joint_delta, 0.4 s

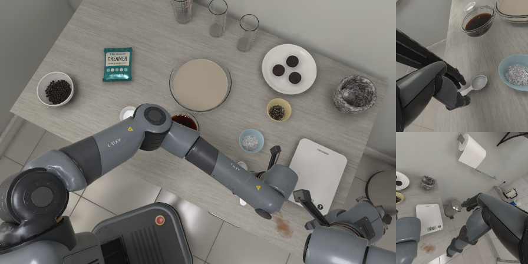R joints 92 45 -67 84 -113 80 -121, 618 4 406, 0 0 -100, 100 0 0, 96, tips 17 -13 122, 29 106 123, 6 107 125, -18 107 121. L joints 48 33 -61 83 71 -101 -142, 524 140 60, 24 -5 -97, 93 -28 24, 28, tips 17 -24 124, 26 -69 124, 6 -69 125, -13 -40 67. Torso joints 718. Camera 364 108 1053, 6 23 -97, 95 -32 -1

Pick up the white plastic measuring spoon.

R500500500500500500500500 L493477484456485530486500t500500500i500500501m500500500r500500500
